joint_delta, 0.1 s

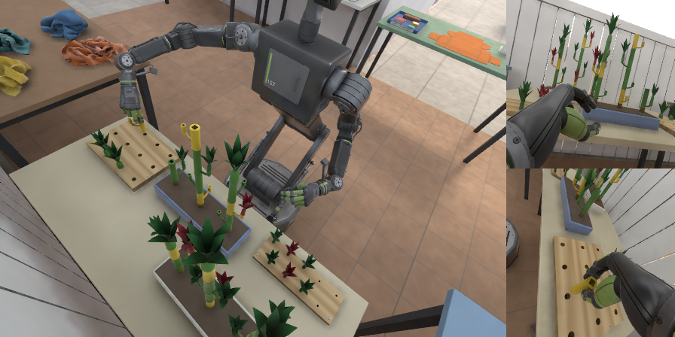R joints 18 71 -22 81 106 -66 -65, 433 -454 110, 1 0 -100, 59 81 1, 17, tips 15 28 125, 24 61 126, 6 60 125, -10 42 56, -22 42 51. L joints -43 0 22 110 129 -50 -71, 269 213 74, 57 -74 -35, -76 -32 -56, 28, tips 14 -25 125, 24 -68 125, 6 -69 125, -10 -41 66, -21 -40 59. Torso joints 359. Base. Camera 801 367 872, -53 -31 -79, -64 76 13

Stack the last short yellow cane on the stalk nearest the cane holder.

R520509488596448541655485t501512497i498493498m500496498r500500500l500500500 L500500500500500500500501t500500500i500500500m500499500r500500500l500500500 B500500500
